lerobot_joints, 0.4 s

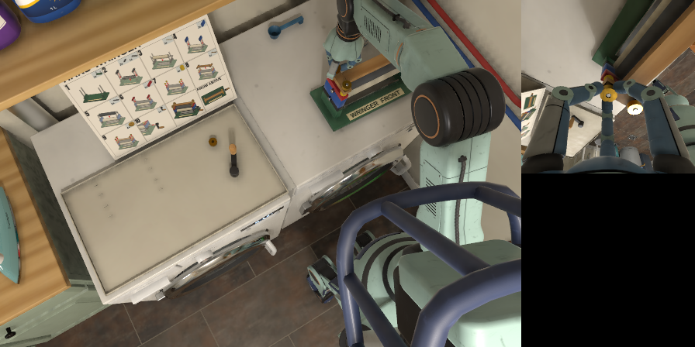R joints 13 25 86 2 62 163, 519 -119 198, 0 0 -100, -100 -5 0, 19, tips 0 -17 145, 15 8 145, -17 8 145. Torso joints 287. Base. Camera 125 349 1125, 25 -15 -96, -51 -86 0
{"j1.pos": 13.1, "j2.pos": 25.3, "j3.pos": 86.0, "j4.pos": 2.1, "j5.pos": 61.9, "j6.pos": 163.0, "grip.pos": 13, "thumb_x.pos": 0.0, "thumb_y.pos": -16.6, "thumb_z.pos": 145.0, "index_x.pos": 15.3, "index_y.pos": 8.3, "index_z.pos": 145.2, "middle_x.pos": -17.0, "middle_y.pos": 7.9, "middle_z.pos": 145.4, "t1.pos": 286.5, "forward.pos": 0.0, "left.pos": 0.0, "turn_left.pos": 0.0}

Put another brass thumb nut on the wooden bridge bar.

{"j1.pos": 13.0, "j2.pos": 25.1, "j3.pos": 85.7, "j4.pos": 2.0, "j5.pos": 62.4, "j6.pos": 151.7, "grip.pos": 20, "thumb_x.pos": 0.0, "thumb_y.pos": -21.9, "thumb_z.pos": 145.4, "index_x.pos": 18.7, "index_y.pos": 10.5, "index_z.pos": 145.5, "middle_x.pos": -21.0, "middle_y.pos": 10.2, "middle_z.pos": 145.7, "t1.pos": 286.5, "forward.pos": 0.1, "left.pos": 0.0, "turn_left.pos": 0.0}
